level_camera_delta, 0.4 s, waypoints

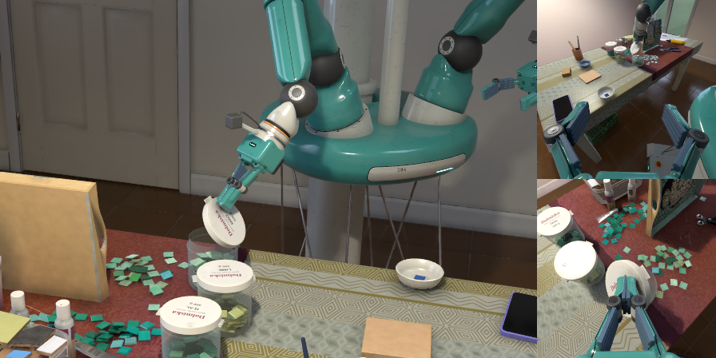R -59 644 1478, -55 72 -42, -60 1 80, 0. L 505 527 1771, -79 31 -53, -54 6 84, 96. Camera 1573, 1 38 93, 100 -3 0

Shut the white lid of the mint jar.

R467546517500500500501 L500500500
